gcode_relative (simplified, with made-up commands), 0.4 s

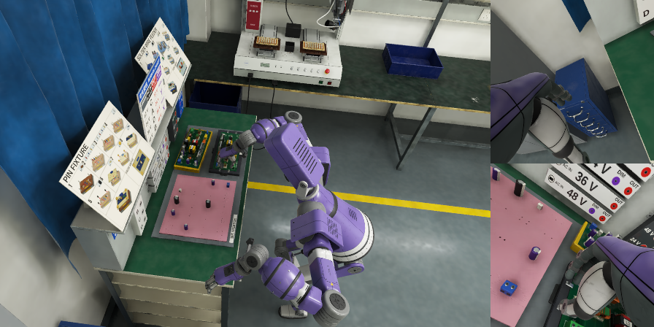R 481 -306 89, -4 1 -100, 100 -7 -4, 32, tips 14 24 124, 24 70 125, 7 70 125, -10 40 66. L 420 380 197, 0 0 -100, -97 -26 0, 96, tips 15 12 123, 21 -106 124, 4 -106 125, -13 -107 122. Base. Camera 373 950 1480, 1 -68 -73, -100 -7 6

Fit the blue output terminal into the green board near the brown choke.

T1 G91 G1 X-14.9 Y49.4 Z-15.7 A-0.8 B-1.5 C1.2 S31.9
